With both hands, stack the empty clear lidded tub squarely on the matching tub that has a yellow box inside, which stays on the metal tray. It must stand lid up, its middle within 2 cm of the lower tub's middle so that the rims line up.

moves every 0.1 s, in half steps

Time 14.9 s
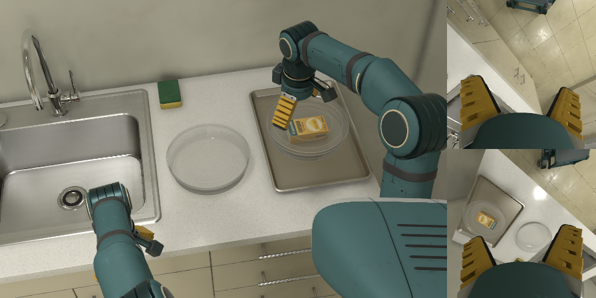C549 R530749490500600500442500418087e570685418 L439774410500600500442500418087e467693337

R500500500500500500461 L500500500500500500468
R493506512500506502500 L505502510502494496500
R480514533498514504500 L509506524503488490500
R467526556498520508500 L514510539505480484500
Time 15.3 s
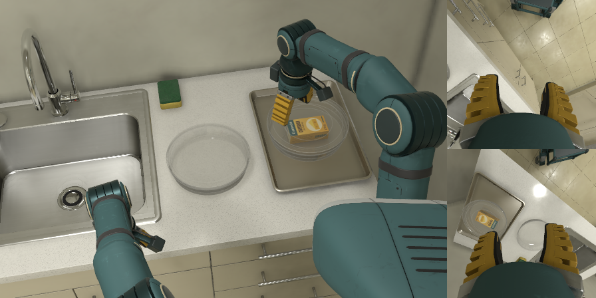C549 R527751494498600499437498422053e568686420 L441775413505600502447504415057e466694338

R458534570499526510500 L519514551507472480500
R456538574499530510500 L523514555509468478500
R456538572499532512500 L523514555509468476500
R458538570501532512500 L521516555509468476500
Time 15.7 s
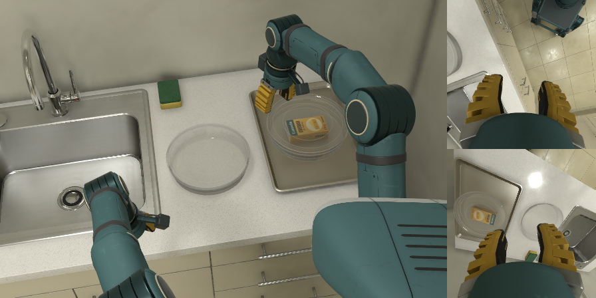C549 R518759509490600499423492437049e559694433 L445778424519598510469516406056e464699345

R459538566501532512500 L521516555511470475500
R463538562499532512500 L523516553511470477500
R465538560499532512500 L523518553509468478500
R467538558501532512500 L521520553509468476500
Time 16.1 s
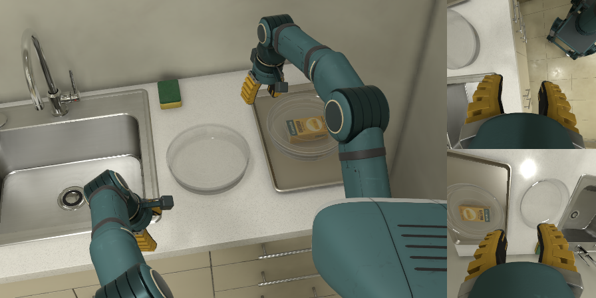C549 R510766522483598501412485456049e552704443 L450782435531592521493525403056e461705350

R467540554501532512500 L519520553511468475500
R468540550499532512500 L521520551511468475500
R472540547499532512500 L523520551509468478500
R474540545499532512500 L521522551509470478500
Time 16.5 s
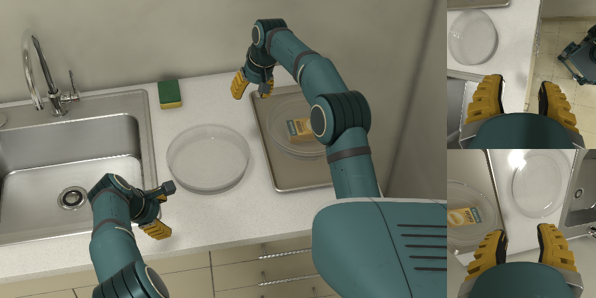C549 R504775532475597505405477477049e546715451 L454786446540585535520530407056e458710354

R476538541501532512500 L519524549511470477500
R478540535501532510500 L516524547511468475500
R480540533499532510500 L518524547509468476500
R482542531499532512500 L521526549509468476500
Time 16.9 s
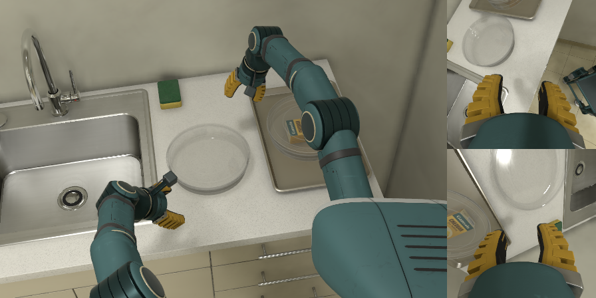C549 R500783540470595510405470500049e543723455 L458791456544574550545530416056e456717358

R484542531499532512500 L519526549511468477500
R485540525501530512500 L518526545511468477500
R485540521501530512500 L518528543509470478500
R489540517499532512500 L518528545509470478500
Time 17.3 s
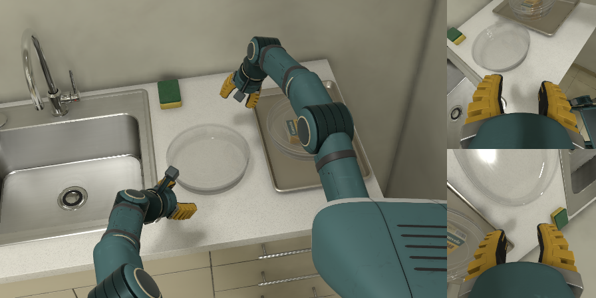C549 R496791545465592517410462521049e541729458 L462797466543564564567525430056e453724361

R493542516499532510500 L518530545509468478500
R495542512499532510500 L518530545511468475500
R494542508499530512500 L516530543511468477500
R496538504499528510500 L514528537509472480500
